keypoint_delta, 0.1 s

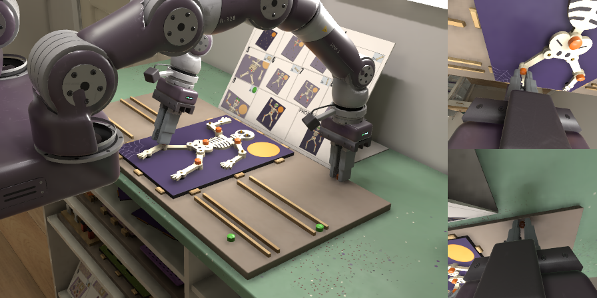R 253 579 1029, 0 100 -1, 60 -1 -80, 13. L -126 555 1131, -31 92 -24, 60 0 -80, 13. Base. Camera 610, 1 46 89, 100 -2 0

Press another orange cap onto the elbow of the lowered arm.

R501501500507500490491500511 L500507500493499510508499489 B500500500
